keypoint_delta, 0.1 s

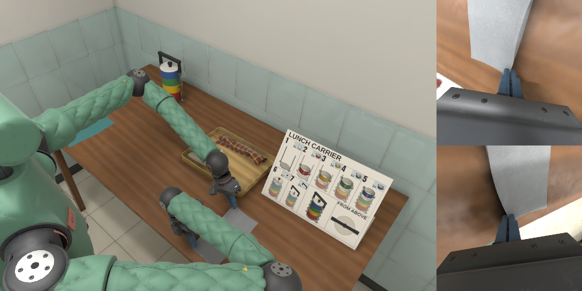R -99 1132 694, 32 90 -28, 68 -43 -60, 2. L 56 1132 871, 32 91 -28, -68 42 60, 2. Base. Camera 1931, 0 68 74, 100 1 0

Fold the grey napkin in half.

R501500500496502502502498497 L501499498496503503502499497 B500500500
